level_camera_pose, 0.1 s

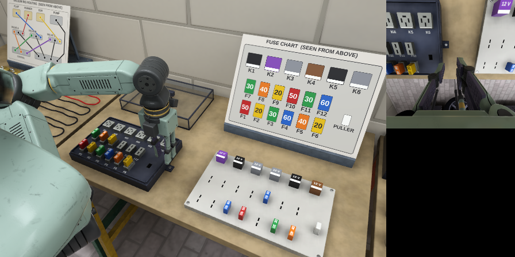R -111 577 568, 0 100 0, 89 0 -46, 26. Base. Camera 675, -3 65 76, 100 5 0
R472644392500600500589500454026 B500500500

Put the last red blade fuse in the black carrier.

R484644384500600499589499454026
